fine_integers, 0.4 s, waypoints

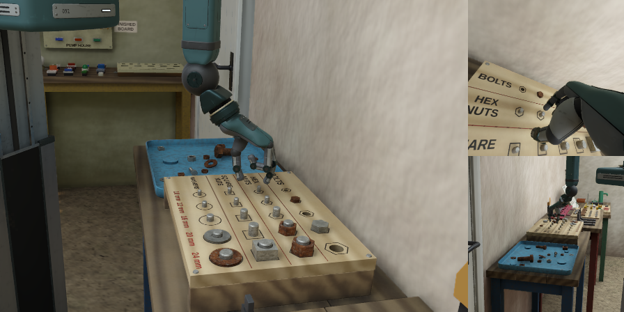R 538 68 125, 2 2 -100, 100 8 2, 26, tips 15 18 124, 15 75 125, 6 44 74. Base. Camera 817 -826 486, -32 89 -32, 93 36 5
53780,6804,12511,-21317,-23043,-498,2619,1474,1837,12436,1506,7538,12526,646,4374,7376,0,0,0

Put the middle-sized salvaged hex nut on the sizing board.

43726,18169,12508,-19034,-23782,-1619,2612,1482,1807,12438,1510,7511,12524,646,4347,7345,20,0,3
